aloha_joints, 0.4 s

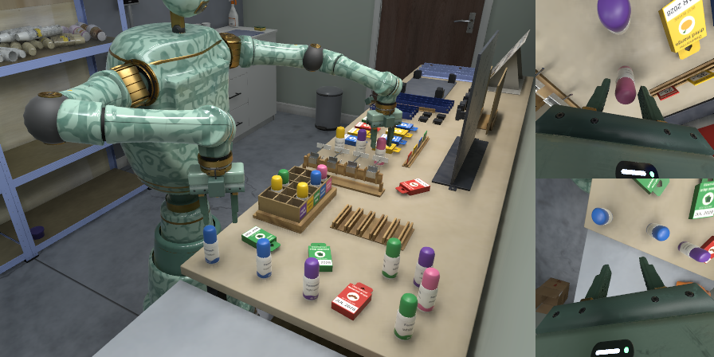R joints 121 72 -119 114 -115 98 -111, 410 -369 187, 0 1 -100, 86 52 0, 51. L joints 87 44 -93 57 117 -93 -8, 581 402 84, 0 0 -100, 76 65 1, 50. Torso joints 354. Base. Camera 858 -1004 697, -41 78 -48, 89 45 -2
[1.510, 0.773, -1.620, 1.002, 2.041, -1.628, -0.141, 0.45, 2.119, 1.263, -2.083, 1.997, -2.005, 1.719, -1.944, 0.46, 0.354, 0.000, 0.000, 0.000]

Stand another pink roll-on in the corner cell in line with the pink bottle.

[1.509, 0.771, -1.619, 0.999, 2.041, -1.628, -0.142, 0.18, 2.119, 1.263, -2.083, 1.997, -2.005, 1.718, -1.944, 0.46, 0.354, 0.000, 0.000, 0.000]
